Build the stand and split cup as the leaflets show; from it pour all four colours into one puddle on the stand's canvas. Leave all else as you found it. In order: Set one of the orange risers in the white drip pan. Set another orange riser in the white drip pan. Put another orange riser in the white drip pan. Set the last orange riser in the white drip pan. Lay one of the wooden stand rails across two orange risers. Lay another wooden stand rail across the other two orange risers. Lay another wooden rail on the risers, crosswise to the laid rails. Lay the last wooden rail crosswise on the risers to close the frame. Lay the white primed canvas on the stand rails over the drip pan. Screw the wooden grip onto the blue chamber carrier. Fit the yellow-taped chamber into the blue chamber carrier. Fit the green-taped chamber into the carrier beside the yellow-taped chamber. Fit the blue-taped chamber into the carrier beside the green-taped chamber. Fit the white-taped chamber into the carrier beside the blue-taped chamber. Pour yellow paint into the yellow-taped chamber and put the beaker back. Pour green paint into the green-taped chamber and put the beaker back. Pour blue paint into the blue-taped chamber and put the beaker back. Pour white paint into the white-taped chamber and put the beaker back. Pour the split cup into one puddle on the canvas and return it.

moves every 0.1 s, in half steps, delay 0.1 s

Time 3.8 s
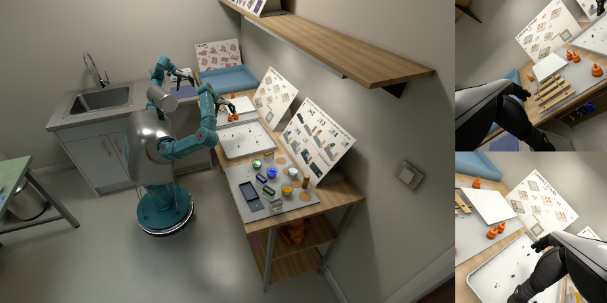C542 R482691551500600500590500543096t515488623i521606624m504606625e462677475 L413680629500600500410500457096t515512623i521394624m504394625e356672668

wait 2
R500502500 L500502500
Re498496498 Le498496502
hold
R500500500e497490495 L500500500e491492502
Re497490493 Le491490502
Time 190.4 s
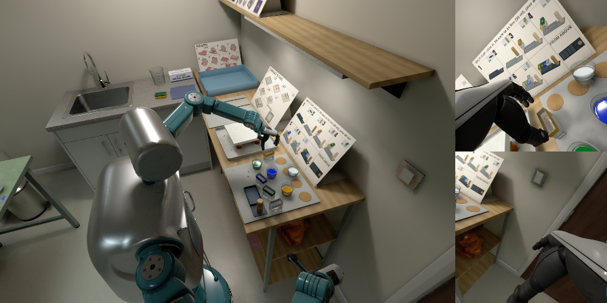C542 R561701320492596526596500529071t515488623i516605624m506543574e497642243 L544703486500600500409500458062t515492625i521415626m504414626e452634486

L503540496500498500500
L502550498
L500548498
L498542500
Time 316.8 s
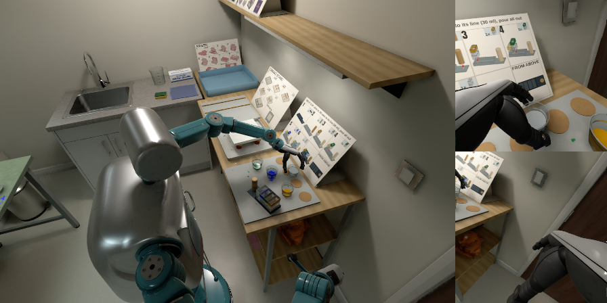C542 R561701320492596526596500529071t515488623i516605624m506543574e497642243 L571717454512585449403500478073t515497625i521409626m504410625e473655471

hold
Lt500495500i500504500m500505500
hold
Li500504500m500505500
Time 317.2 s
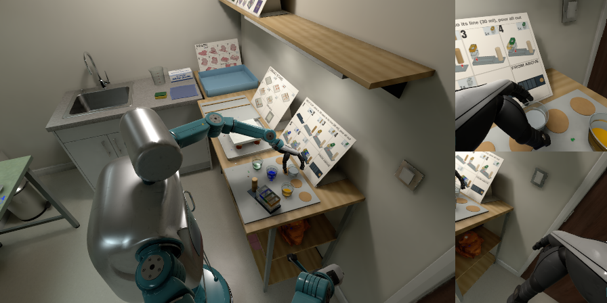C542 R561701320492596526596500529071t515488623i516605624m506543574e497642243 L571717454512585449403500478069t515495625i521411626m504412625e473655471

Lt500496500i500505500m500505500
Lt500496500m500505500
Lt500496500i500505500m500505500
Lt500496500i500505500m500505500
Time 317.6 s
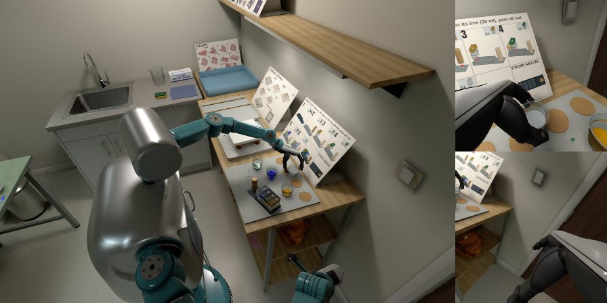C542 R561701320492596526596500529071t515488623i516605624m506543574e497642243 L571717454512585449403500478058t515491625i521417625m505418625e473655471

Lt500496500i500505500m500505500
Lt500496500i500505500m500505500
Lt500499500i500501500m500501500
Lt500493499i500504499m500502499
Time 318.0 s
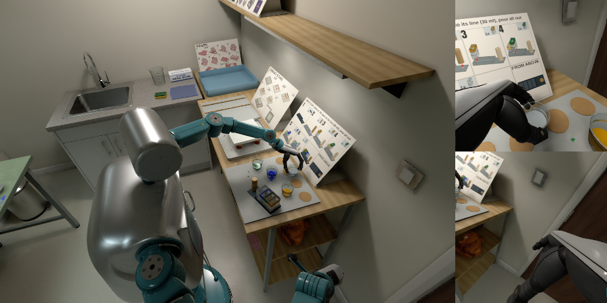C542 R561701320492596526596500529071t515488623i516605624m506543574e497642243 L571717454512585449403500478052t515489625i521421626m505422626e473655471

Lt500486499i500507499m500504499
Lt501482498i499510499m500505499
Lm500506499
Lt501482497i499512498m500508498
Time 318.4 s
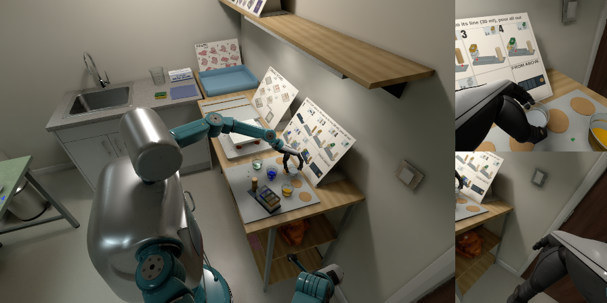C542 R561701320492596526596500529071t515488623i516605624m506543574e497642243 L571717454512585449403500478049t515486624i521422625m504422625e473655471

hold
Li500512498
hold
hold
